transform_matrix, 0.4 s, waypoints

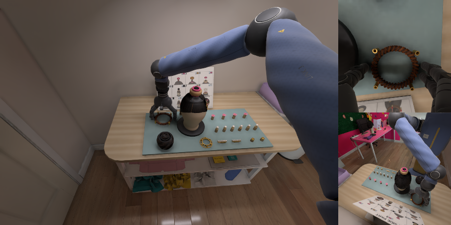R 777 184 33, 0 0 -100, -6 100 0, 130, tips 0 -77 176, 15 75 178, -15 75 178. Base. Camera 139 15 657, 73 15 -66, 20 -98 0
matrix: -0.998 -0.063 0.005 0.777 -0.063 0.998 0.004 0.184 -0.005 0.004 -1.000 0.033; gripper: 0.130; thumb: 0.000 -0.077 0.176; index: 0.015 0.075 0.178; middle: -0.015 0.075 0.178
base: 0.000 0.000 0.000

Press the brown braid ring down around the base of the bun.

matrix: -0.998 -0.063 0.005 0.777 -0.063 0.998 0.000 0.184 -0.005 -0.001 -1.000 0.033; gripper: 0.117; thumb: 0.000 -0.070 0.176; index: 0.015 0.070 0.178; middle: -0.015 0.069 0.178
